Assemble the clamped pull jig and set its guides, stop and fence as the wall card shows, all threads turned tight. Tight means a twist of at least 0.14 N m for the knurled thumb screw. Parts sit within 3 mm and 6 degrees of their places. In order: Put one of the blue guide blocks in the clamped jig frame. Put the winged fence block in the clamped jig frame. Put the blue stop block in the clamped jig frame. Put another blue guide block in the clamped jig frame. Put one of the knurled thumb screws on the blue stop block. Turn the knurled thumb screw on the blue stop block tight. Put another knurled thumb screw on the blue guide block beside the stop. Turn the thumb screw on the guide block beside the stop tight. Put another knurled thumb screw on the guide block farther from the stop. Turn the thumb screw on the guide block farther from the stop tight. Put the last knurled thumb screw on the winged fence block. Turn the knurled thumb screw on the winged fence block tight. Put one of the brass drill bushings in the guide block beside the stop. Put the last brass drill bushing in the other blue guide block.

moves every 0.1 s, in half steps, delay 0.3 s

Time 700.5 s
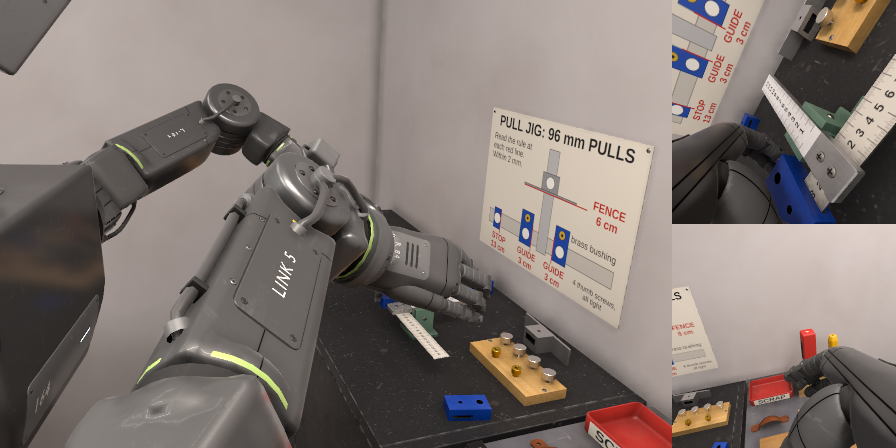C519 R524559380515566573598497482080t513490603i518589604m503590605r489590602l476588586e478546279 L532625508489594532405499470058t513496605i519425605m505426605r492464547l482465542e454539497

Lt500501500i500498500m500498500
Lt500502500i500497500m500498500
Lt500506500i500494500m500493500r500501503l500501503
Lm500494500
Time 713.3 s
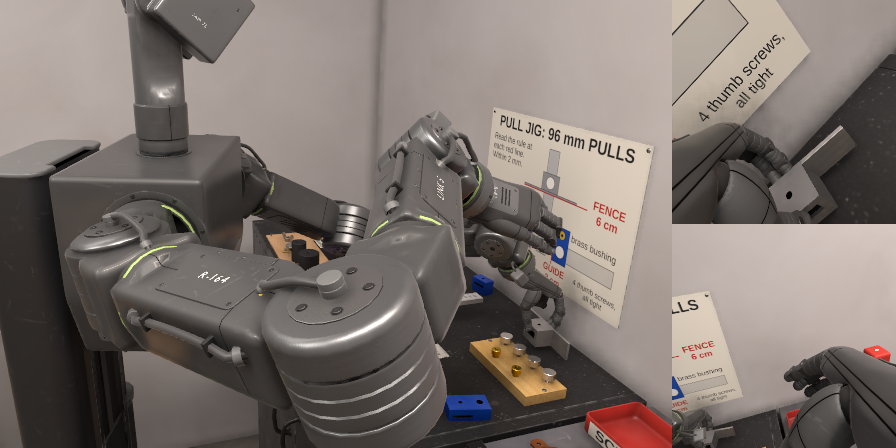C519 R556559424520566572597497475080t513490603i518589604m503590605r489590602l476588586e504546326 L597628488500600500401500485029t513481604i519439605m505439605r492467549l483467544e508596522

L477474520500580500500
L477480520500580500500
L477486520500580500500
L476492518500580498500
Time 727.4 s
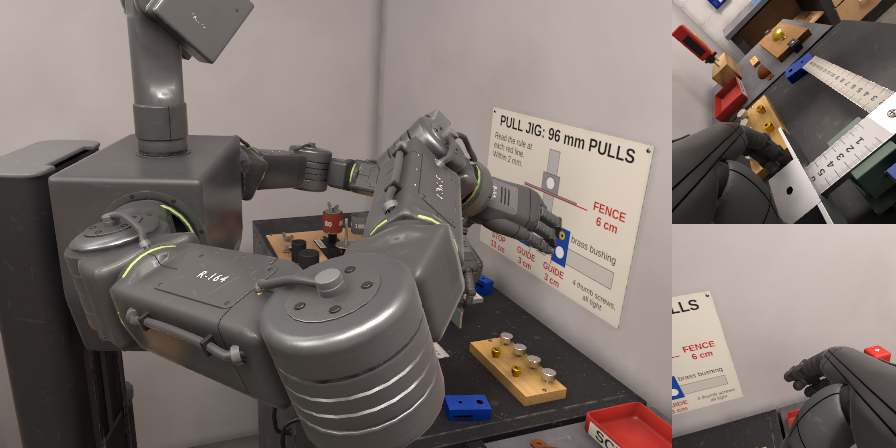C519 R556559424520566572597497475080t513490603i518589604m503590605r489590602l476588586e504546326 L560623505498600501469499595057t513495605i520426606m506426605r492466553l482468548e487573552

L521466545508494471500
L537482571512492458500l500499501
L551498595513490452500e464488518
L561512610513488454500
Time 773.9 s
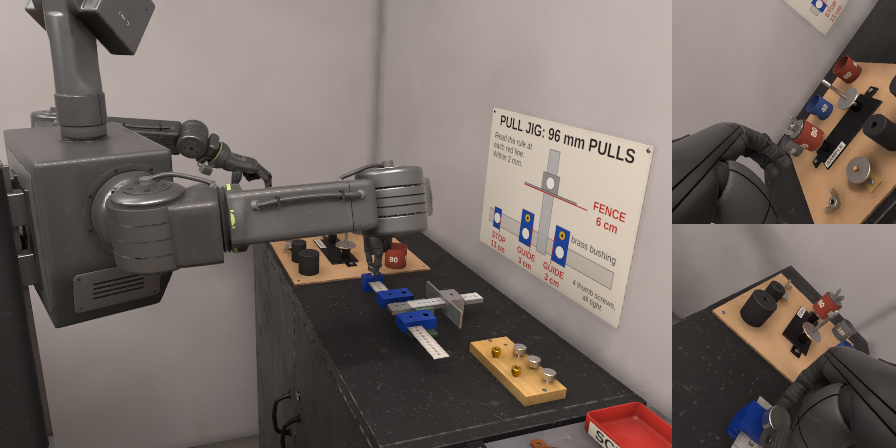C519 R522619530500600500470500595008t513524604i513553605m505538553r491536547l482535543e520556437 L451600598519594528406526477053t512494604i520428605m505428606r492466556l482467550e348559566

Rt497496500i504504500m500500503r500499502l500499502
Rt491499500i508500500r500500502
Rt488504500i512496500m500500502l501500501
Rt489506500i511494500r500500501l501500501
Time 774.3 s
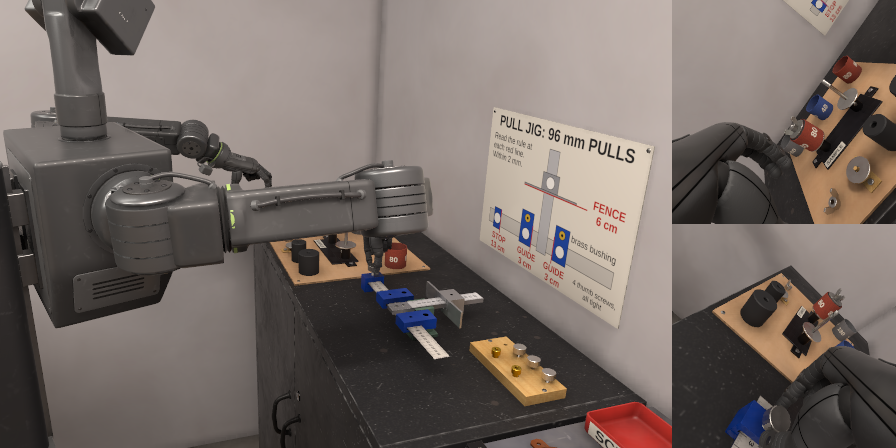C519 R522619530500600500470500595011t513522604i513556605m505538554r491536548l481535544e520556437 L451600598519594528406526477053t512494604i520428605m505428606r492466556l482467550e348559566

Rt495507500i505493500m500500501
Rt502509499i498491498m500500501r500500501l500500501
Rt508511499i494489497r500500501
Rt509507500i494492498m500500501l500500501
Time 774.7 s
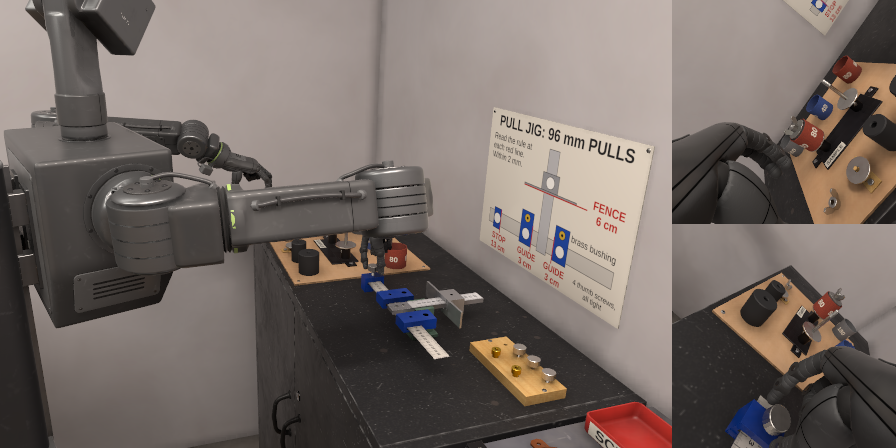C519 R523619530500600500470500595010t501523605i525554605m505538557r491535550l482534546e520556437 L452600598519594528406526477053t512494604i520428605m505428606r492466556l482467550e348559566

Ri495493498
Rt509506499
Ri496493497
Rt510507498i495493497
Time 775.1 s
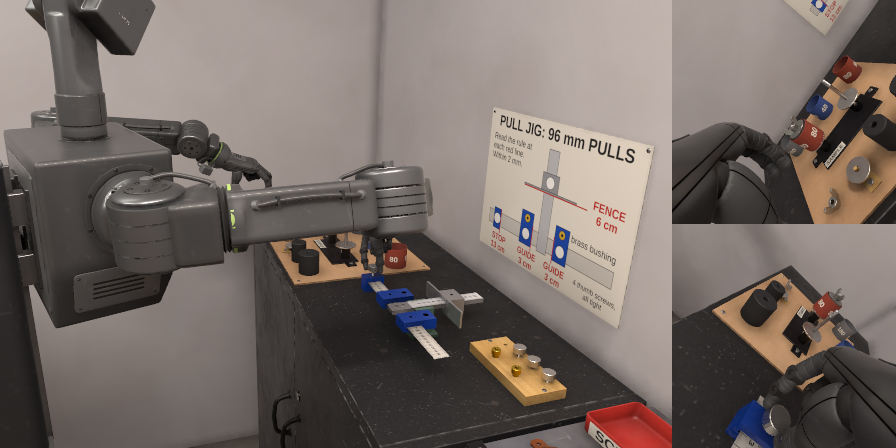C519 R522619530500600500470500595001t502529605i524549605m505538558r491535551l482534547e520556437 L452600598519594528406526477053t512494604i520428605m505428606r492466556l482467550e348559566

Rt510507497i494493496m500500501
Rt510508497i494492496r500500501
Rt509509497
Rt508511497i498490497
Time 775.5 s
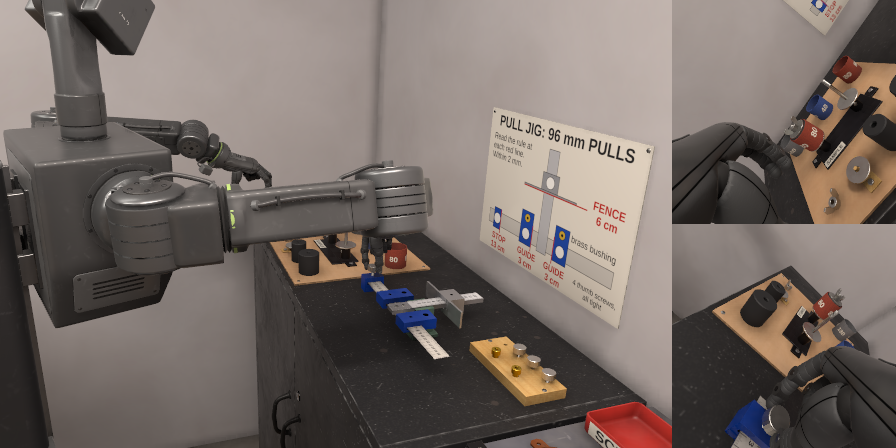C519 R522619530500600500470500595004t504527605i522550605m505538558r491535551l482534547e520556437 L451600598519594528406526477053t512494604i520428605m505428606r492466556l482467550e348559566

Rt504500500i498500500
Rt503498499i499503500
Rt502496500i499505500
Rt499497500i500503500
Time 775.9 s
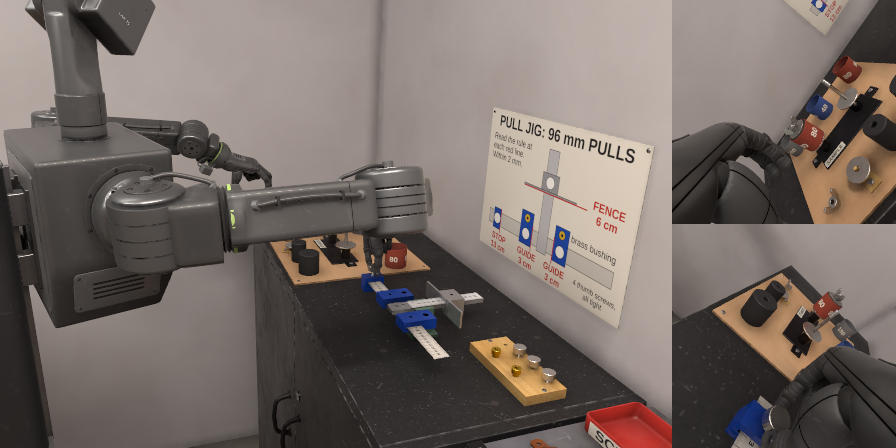C519 R522619530500600500470500595008t511524605i514553605m505538559r491535552l482534547e520556437 L452600598519594528406526477053t512494604i520428605m505428606r492466556l482467550e348559566

Rt493498500i505501500
Rt488502500i511497500
Rt487506500i513494500
Rt491507500i508493500l501500501
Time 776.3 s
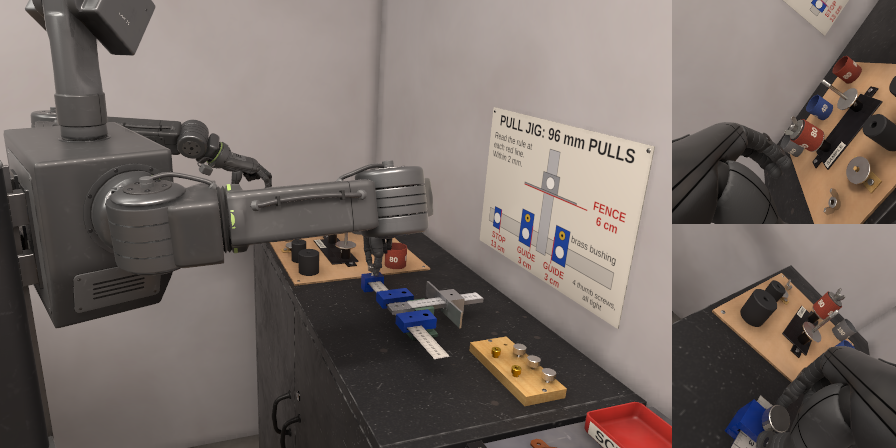C519 R523619530500600500470500595014t514521605i513558605m505538559r491535552l482534547e520556437 L452600598519594528406526477053t512494604i520428605m505428606r492466556l482467550e348559566

Rt499509500i501492499
Rt506510499i496490498
Rt508511499i494490497
Rt508506499i495493497
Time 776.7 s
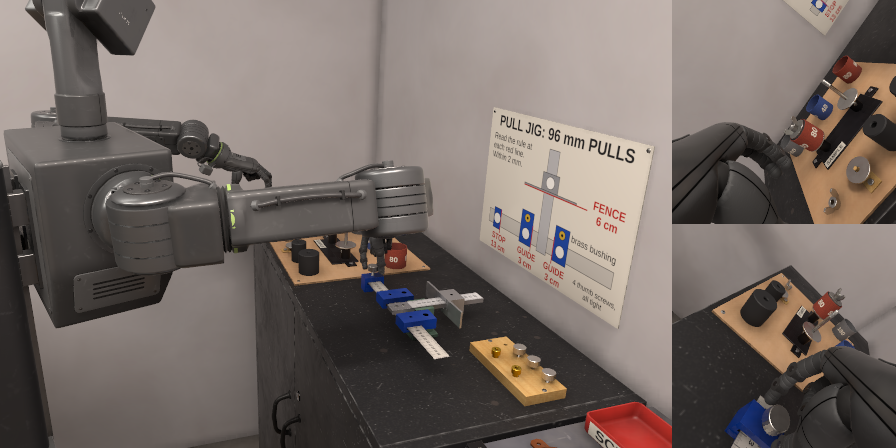C519 R523619530500600500470500595008t500525605i526553605m505538559r491535552l482534547e520556437 L452600598519594528406526477053t512494604i520428605m505428606r492466556l482467550e348559566

Rt508505499i495494497
Rt509505499
Rt510506498i495493497
Rt510507498i495493497
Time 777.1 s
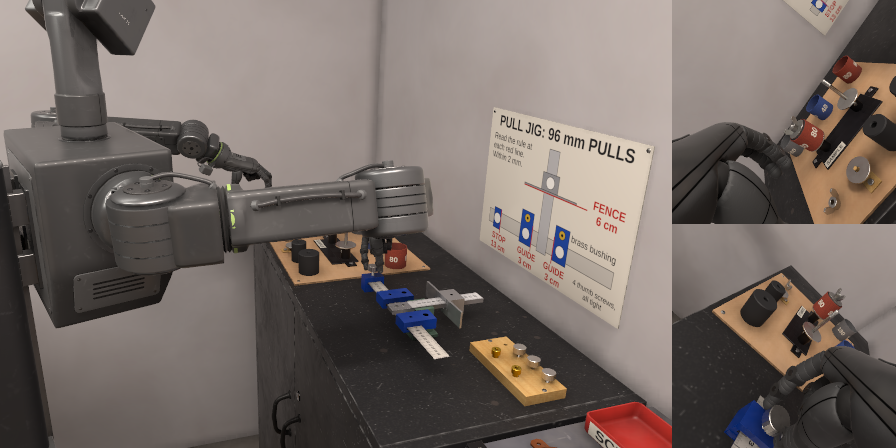C519 R522619530500600500470500595001t501530605i523548605m505538559r491535552l482534548e520556437 L452600598519594528406526477053t512494604i520428605m505428606r492466556l482467550e348559566

Rt510508497i494493497
Rt510509497i495492497
Rt509510497
hold
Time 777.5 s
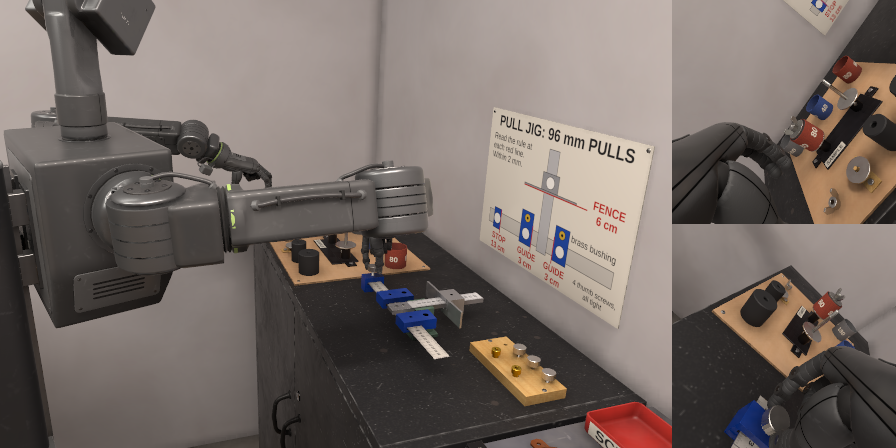C519 R523619530500600500470500595005t505526605i520551605m505538559r491535552l482534548e520556437 L452600598519594528406526477053t512494604i520428605m505428606r492466556l482467550e348559566

Rt503500500i499502500
Rt502496500i498505500
Ri499505500
Rt496497500i503503500
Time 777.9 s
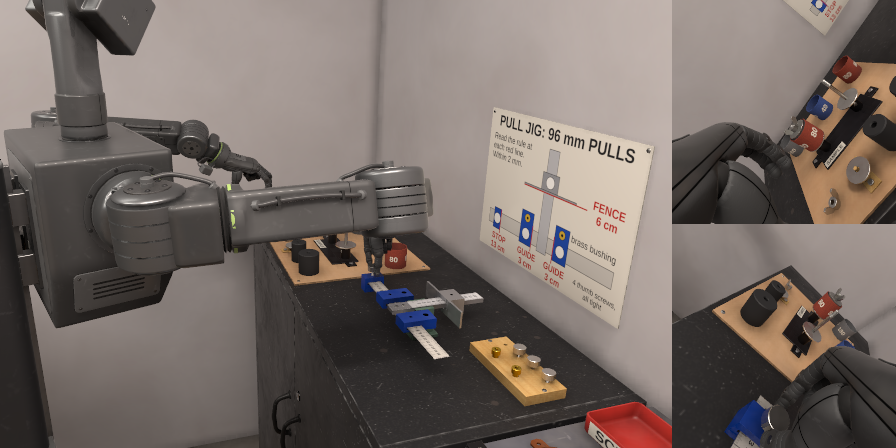C519 R523619530500600500470500595008t512524605i514553605m505538559r491535552l482534548e520556437 L452600598519594528406526477053t512494604i520428605m505428606r492466556l482467550e348559566

Rt490501500i509499500
Rt486505500i512495500
Rt488507499i511494499
Rt496508499i504493499
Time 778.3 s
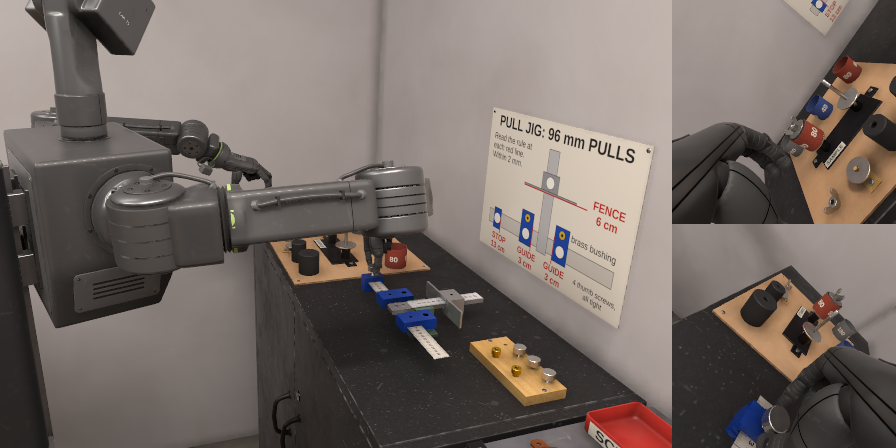C519 R522619530500600500470500595015t513520605i513558605m505538559r491535552l482534548e520556437 L451600598519594528406526477053t512494604i520428605m505428606r492466556l482467550e348559566

Rt504509499i498491498
Rt508511499i494489498
Rt509507500i495492498
hold
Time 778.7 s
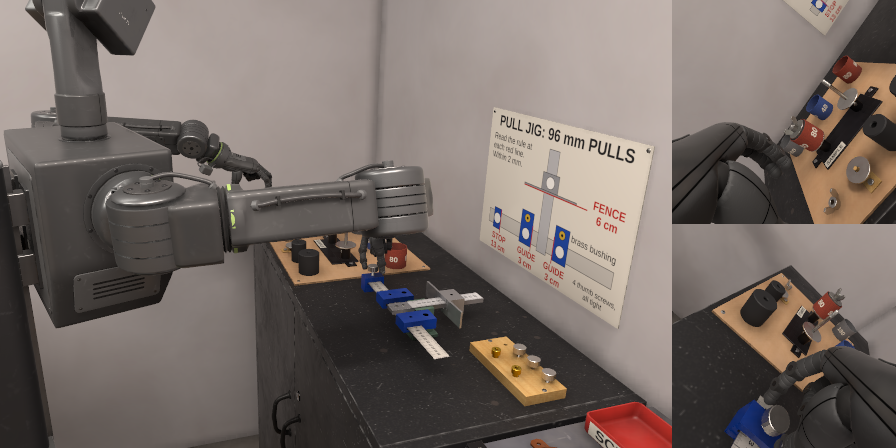C519 R523619530500600500470500595006t499526604i526552605m505538559r491535552l482534548e520556437 L452600598519594528406526477053t512494604i520428605m505428606r492466556l482467550e348559566

Rt509506499i495494497
Rt510506498
Rt510507498i494493497
Rt510508497
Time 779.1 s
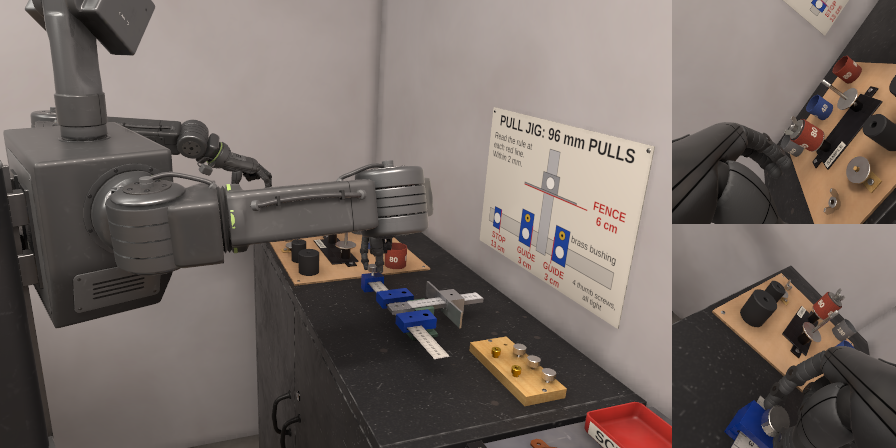C519 R522619530500600500470500595002t502529605i523549605m505538559r491535552l482534548e520556437 L451600598519594528406526477053t512494604i520428605m505428606r492466556l482467550e348559566

Rt510509497i495492497
R499500496t509510497i496491497
Rt508511497
Rt504500500i498501500
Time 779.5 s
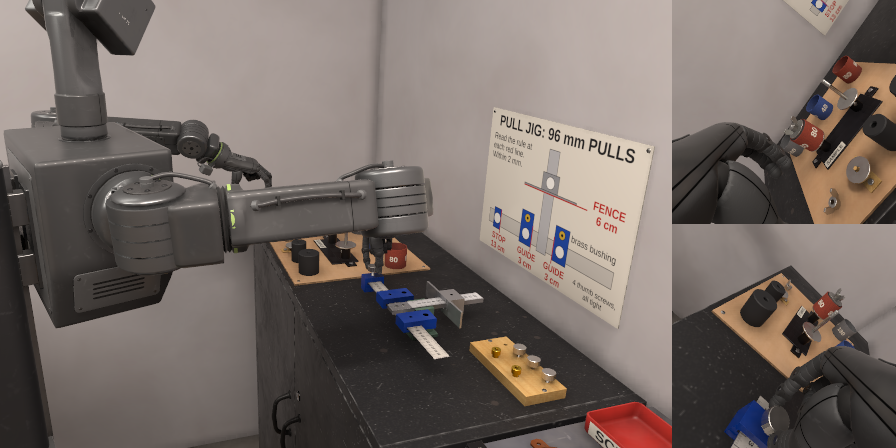C519 R522619530500600500470500595006t506525605i518552605m505538559r491535552l482534548e520556437 L452600598519594528406526477053t512494605i520428605m505428606r492466556l482467550e348559566

Rt503497500i499504500
Rt502496500i499505500
Rt499497500i502503500
Rt492499500i507501500
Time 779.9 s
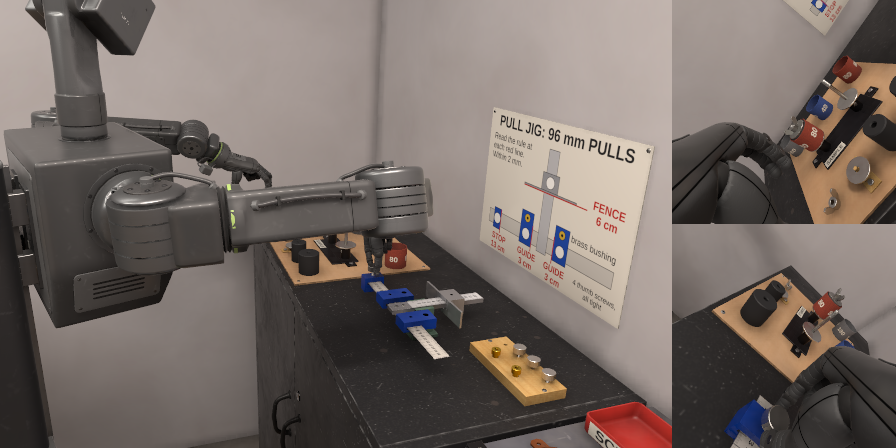C519 R523619530500600500470500595009t512524605i513553605m505538559r491535552l482534548e520556437 L452600598519594528406526477053t512494604i520428605m505428606r492466556l482467550e348559566

Rt487503500i512497500
Rt487506499i512494499
Rt493508499i507493499
Rt501509500i500492499
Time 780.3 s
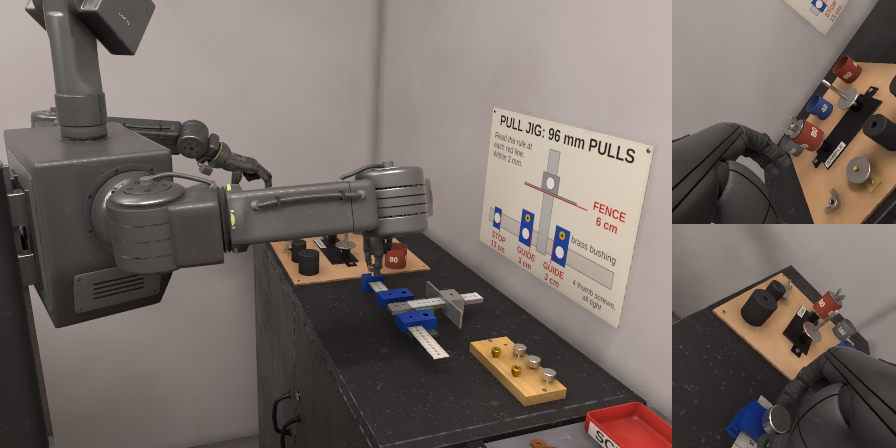C519 R523619530500600500470500595015t511520605i515558605m505538559r491535552l482534548e520556437 L452600598519594528406526477053t512494604i520428605m505428606r492466556l482467550e348559566

Rt507510499i495490498
Rt508510499i494490497
Rt508506500i495493498
Rt509505500
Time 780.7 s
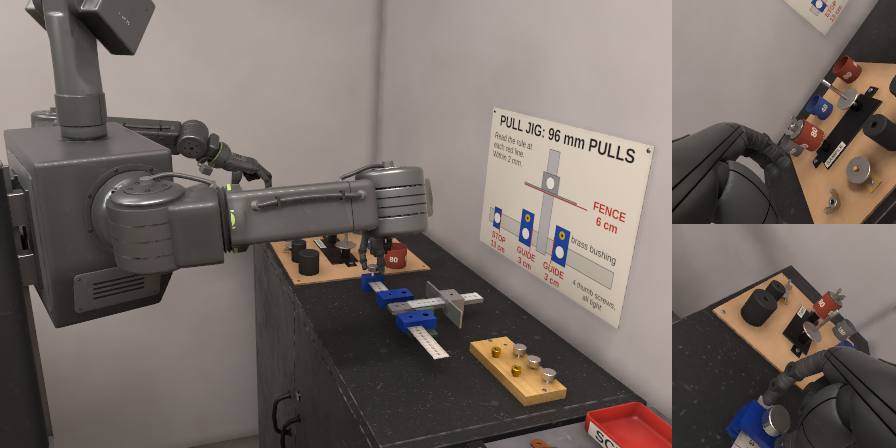C519 R523619530500600500470500595003t500528604i526550605m505538559r491535552l482534548e520556437 L452600598519594528406526477053t512494604i520428605m505428606r492466556l482467550e348559566

Rt510506498i495493497
Rt510506498i495493497
Rt510507497i494493496
Rt510508497i494492496
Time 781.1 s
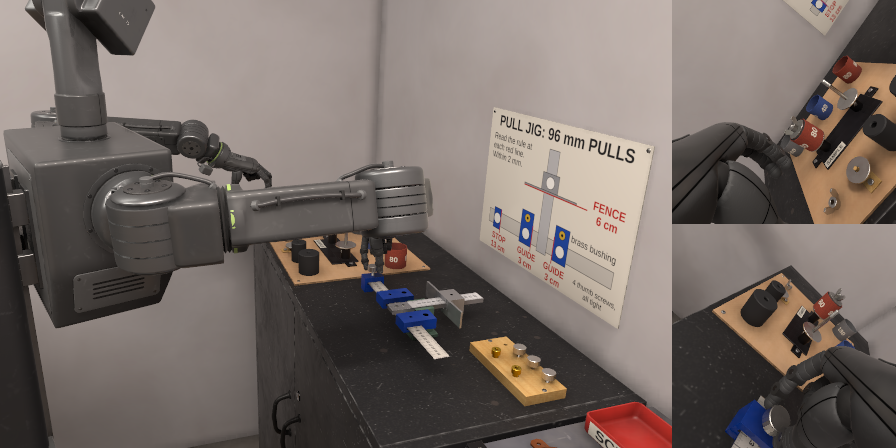C519 R522619530500600500470500595002t502529605i523549605m505538559r491535552l482534548e520556437 L451600598519594528406526477053t512494604i520428605m505428606r492466556l482467550e348559566

Rt509510497i495491497
Rt508511497
Ri500490498
Rt503498500i499502500
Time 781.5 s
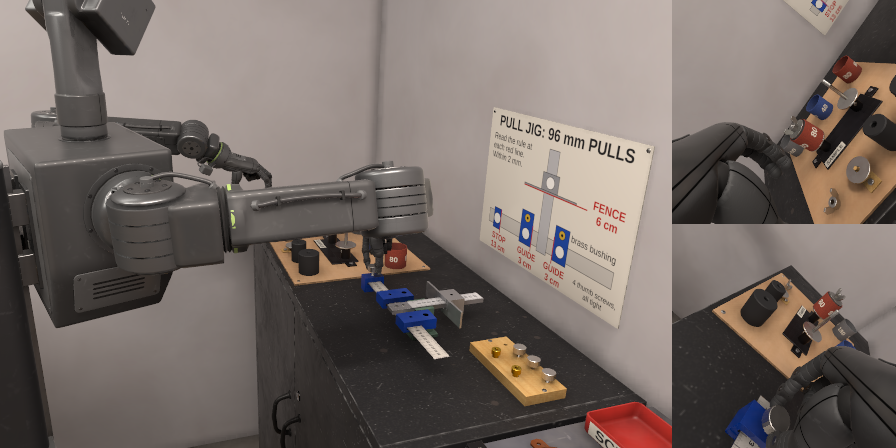C519 R522619530500600500470500595007t508525604i517552605m505538559r491535552l482534548e520556437 L452600598519594528406526477053t512494604i520428605m505428606r492466556l482467550e348559566

Rt502496500i499505500
Rt500496500
Rt495498500i505502500
Rt489501500i510498500
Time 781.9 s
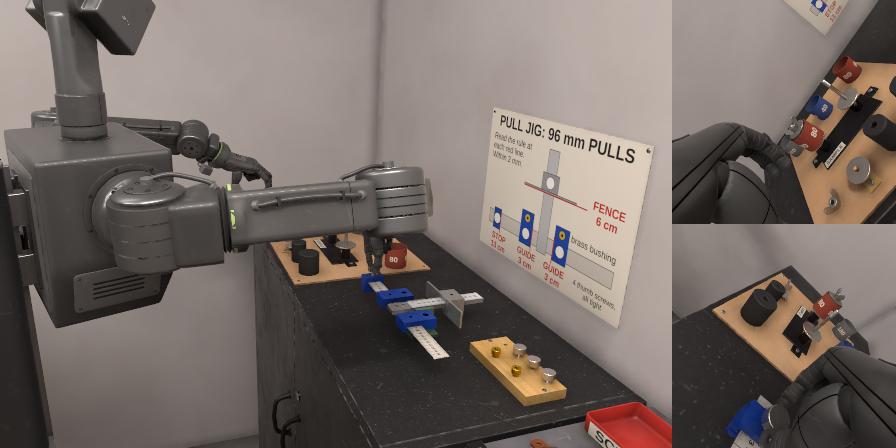C519 R523619530500600500470500595009t513524605i513554605m505538559r491535552l482534548e520556437 L452600598519594528406526477053t512494604i520428605m505428606r492466556l482467550e348559566

Rt486505500i513495500
Rt490507499i509493499
Rt498508499i503493499
Rt505510499i497491498
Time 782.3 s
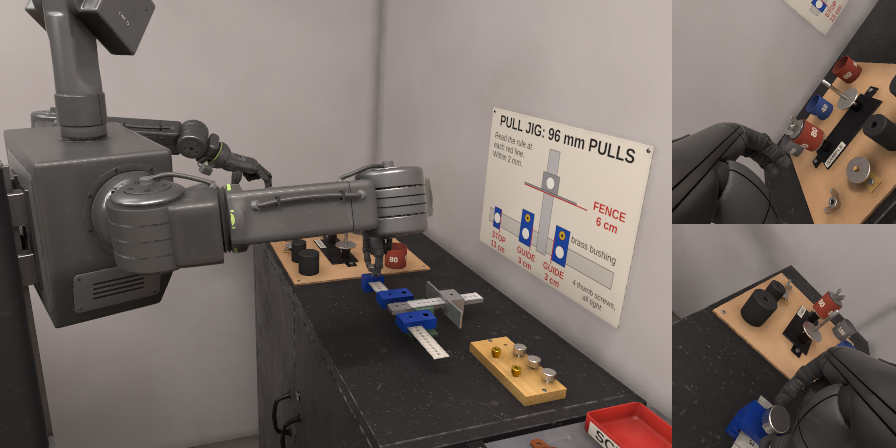C519 R523619530500600500470500595014t509520605i518557605m505538559r491535552l482534548e520556437 L451600598519594528406526477053t512494604i520428605m505428606r492466556l482467550e348559566

Rt508511499i494490497
Rt509506500i495493498
hold
Ri495493498
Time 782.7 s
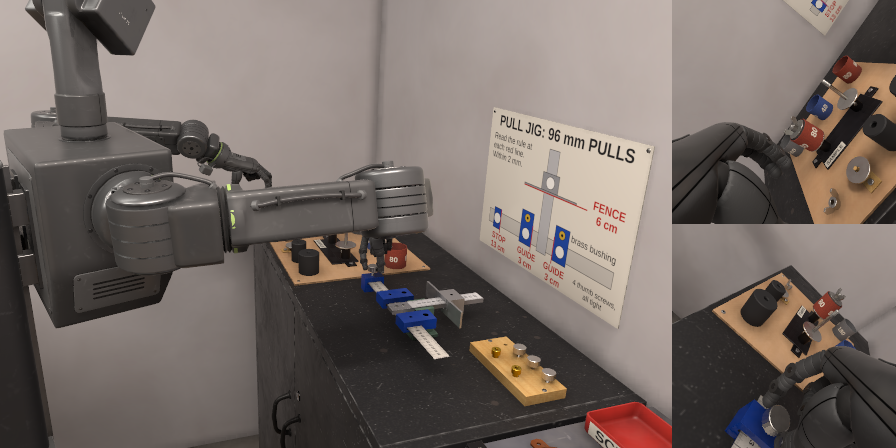C519 R523619530500600500470500595002t501529604i525549605m505538559r491535552l482534548e520556437 L452600598519594528406526477053t512494604i520428605m505428606r492466556l482467550e348559566

Rt509506498i495493497
Rt510507498i494493497
Rt510508497i494492496
Rt510509497
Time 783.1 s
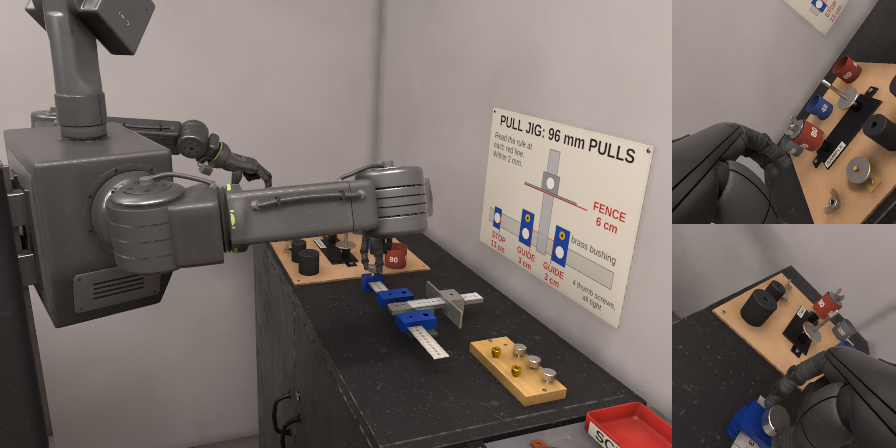C519 R523619530500600500470500595003t503528605i523550605m505538559r491535552l482534548e520556437 L452600598519594528406526477053t512494604i520428605m505428606r492466556l482467550e348559566

Rt509510497i497491497
hold
Rt503500499i498501500
Rt502496500i499504500
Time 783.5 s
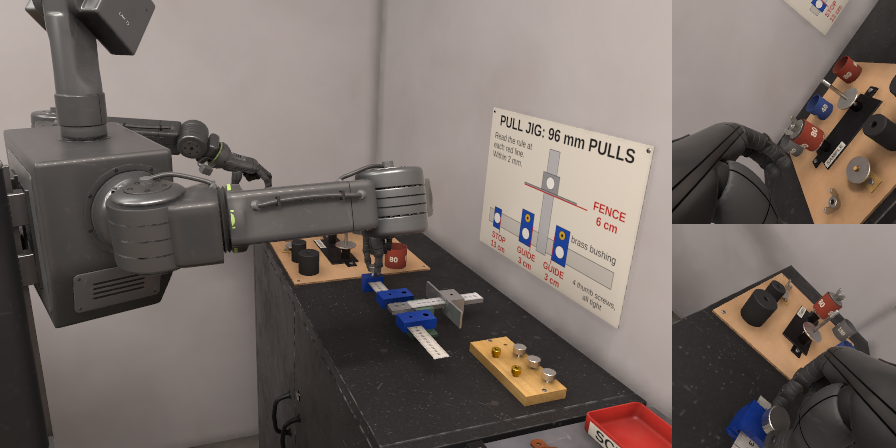C519 R522619530500600500470500595008t509524605i515553605m505538559r491535552l482534548e520556437 L452600598519594528406526477053t512494604i520428605m505428606r492466556l482467550e348559566

Rt502496500i499505500
Rt498497500i502503500
Rt491500500i508500500
Rt486504500i512496500
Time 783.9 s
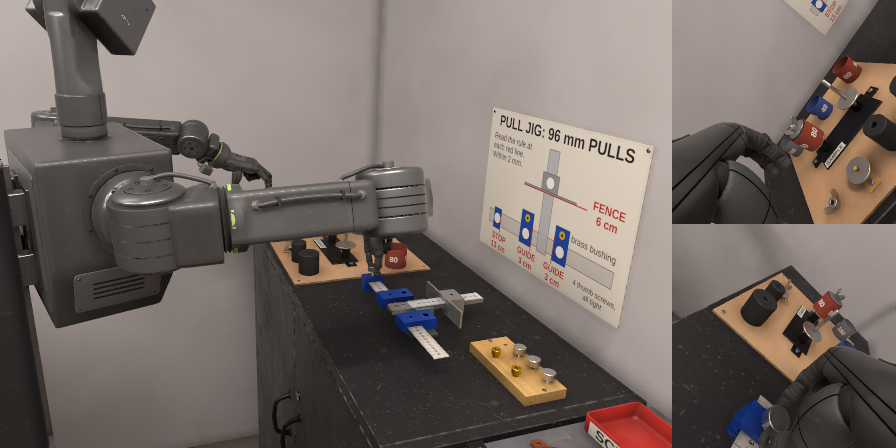C519 R523619530500600500470500595011t513523604i513555605m505538559r491535552l482534548e520556437 L452600598519594528406526477053t512494604i520428605m505428606r492466556l482467550e348559566

Rt487506500i512494500
Rt494508499i505493499
Rt503509499i499491498
Rt508511499i494489497
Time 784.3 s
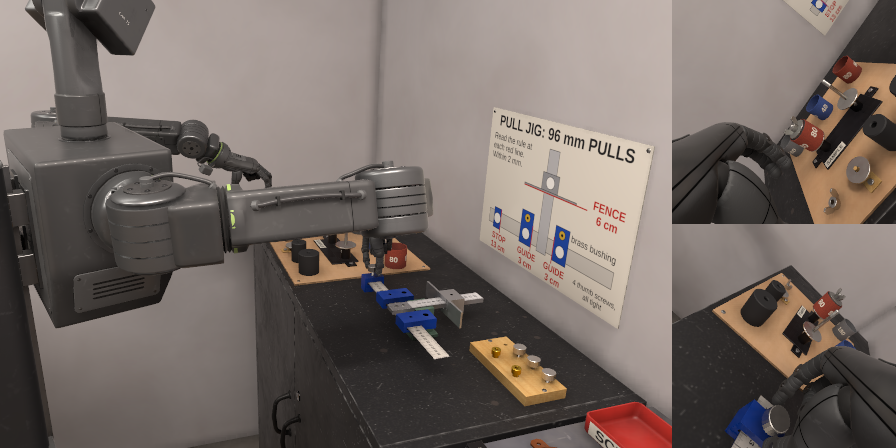C519 R523619530500600500470500595013t505521605i520557605m505538559r491535552l482534548e520556437 L452600598519594528406526477053t512494604i520428605m505428606r492466556l482467550e348559566

Rt510507500
hold
Rt508505499i496494498
Rt508505498i495494497
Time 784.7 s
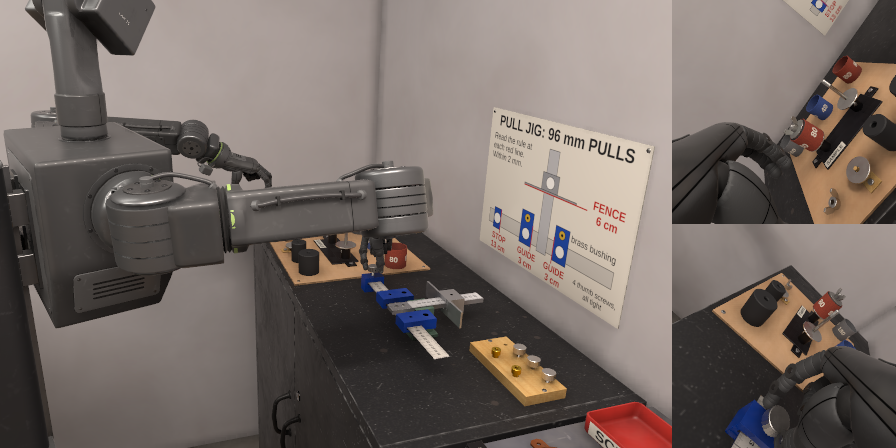C519 R523619530500600500470500595001t501530604i524548604m505538559r491535552l482534548e520556437 L452600598519594528406526477053t512494604i520428605m505428606r492466556l482467550e348559566

Rt509506498i494494497
Rt510507498
Rt510508497i495493497
Rt510509497i496492497
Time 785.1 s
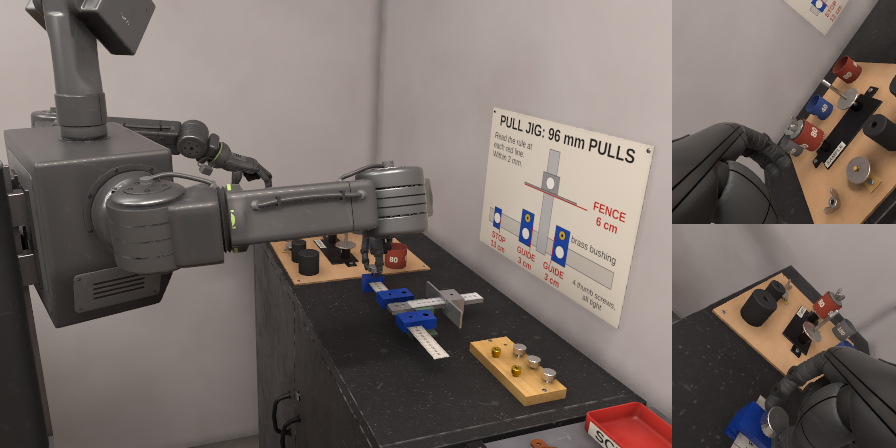C519 R523619530500600500470500595002t504528604i522549605m505538559r491535552l482534548e520556437 L452600598519594528406526477053t512494604i520428605m505428606r492466556l482467550e348559566

Rt509510497
Rt506500500i498501500
Rt504498500i499504500
Rt503496500i499506500
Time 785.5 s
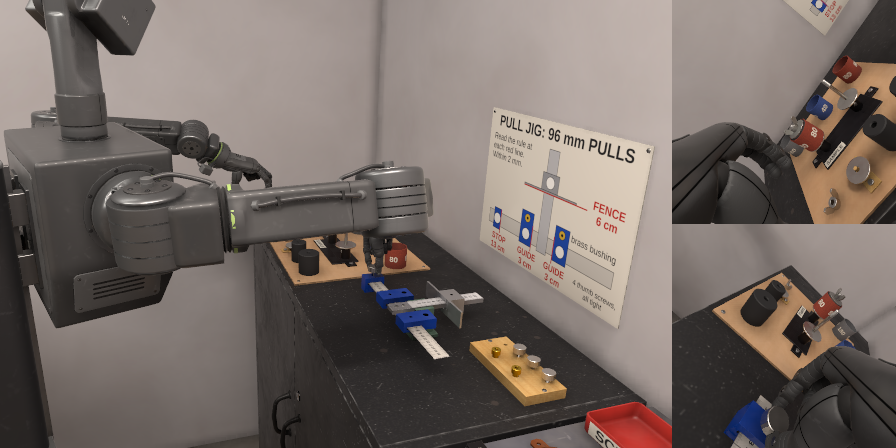C519 R523619530500600500470500595008t508524604i515552605m505538559r491535552l482534548e520556437 L452600598519594528406526477053t512494604i520428605m505428606r492466556l482467550e348559566

Rt500497500i500504500
Rt494499500i505502500
Rt488503500i511497500
Rt487506500i513494500
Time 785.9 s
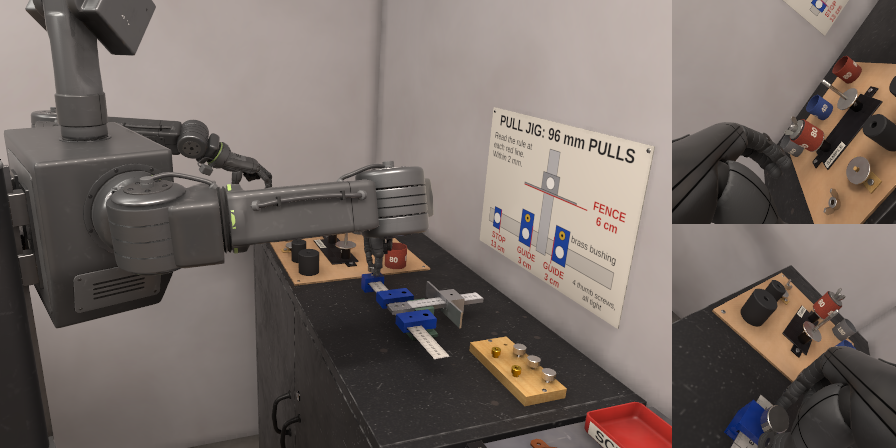C519 R523619530500600500470500595013t513521605i513556605m505538559r491535552l482534548e520556437 L452600598519594528406526477053t512494604i520428605m505428606r492466556l482467550e348559566

Rt491508500i508493500
Rt499509499i501492499
Rt506511499i495490498
Rt509510498i494490497
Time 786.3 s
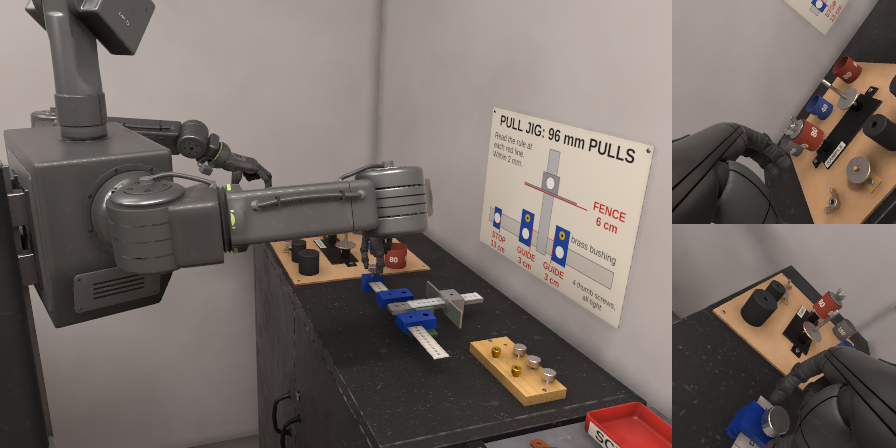C519 R522619530500600500470500595011t502522605i523555605m505538559r491535552l482534548e520556437 L452600598519594528406526477053t512494604i520428605m505428606r492466556l482467550e348559566

Rt509505500i496493498
Rt509505499
Rt509506499i496493497
Rt509506498i495493497
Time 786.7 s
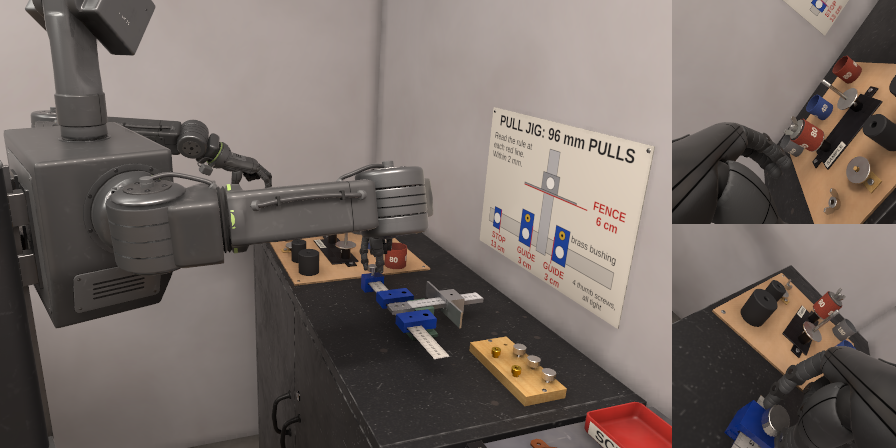C519 R522619530500600500470500595001t501530604i523549605m505538559r491535552l482534548e520556437 L452600598519594528406526477053t512494604i520428605m505428606r492466556l482467550e348559566

Rt510506498i495493497
Ri495493497
Rt510508498
Ri496492497
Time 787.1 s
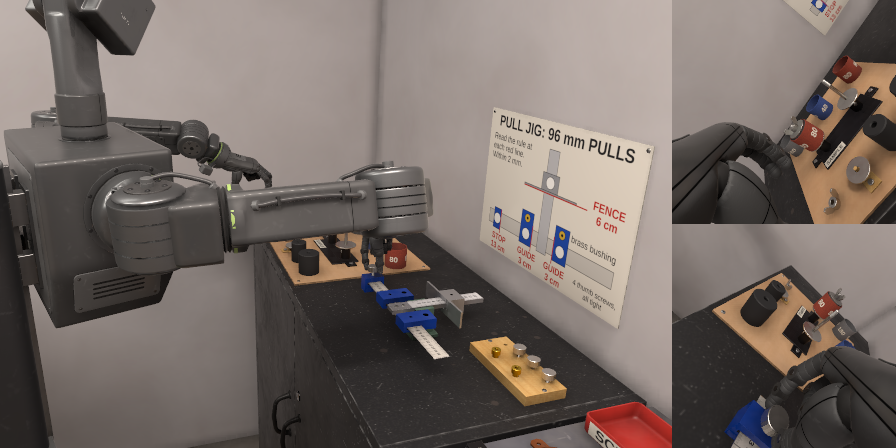C519 R523619530500600500470500595003t503527604i522550605m505538559r491535552l482534548e520556437 L452600598519594528406526477053t512494604i520428605m505428606r492466556l482467550e348559566

Rt508510497
Rt502499500i498502500
Rt501496500i501505500
Rt500496500i502505500
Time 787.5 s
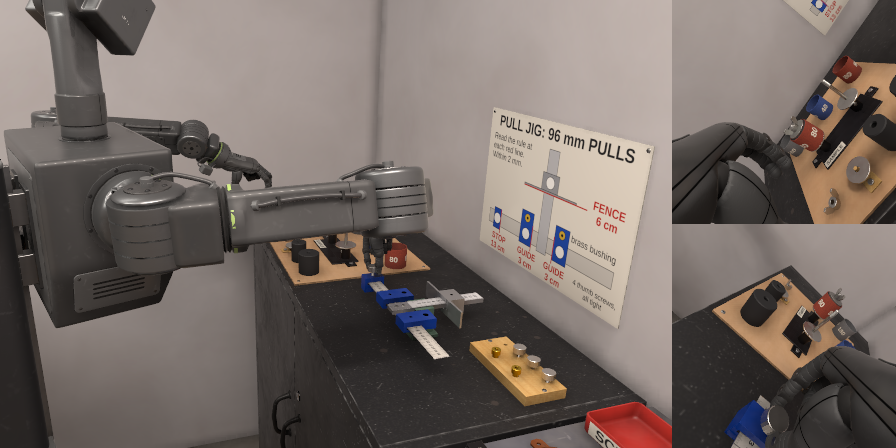C519 R523619530500600500470500595007t507525605i517552605m505538559r491535552l482534548e520556437 L452600598519594528406526477053t512494604i520428605m505428606r492466556l482467550e348559566

Rt497498500i504502500
R500500498t492502500i507499500
Rt490505500i509495500
Rt492506500i508495500
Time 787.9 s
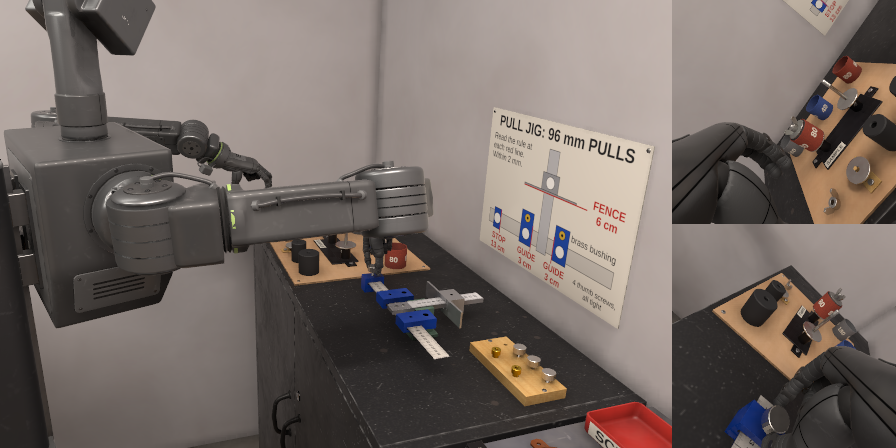C519 R523619530500600500470500595013t509521605i516556605m505538559r491535552l482534548e520556437 L452600598519594528406526477053t512494604i520428605m505428606r492466556l482467550e348559566

Rt498507499i503494499
Rt505509499i497491498
Rt508511499i493489497
Rt509506500
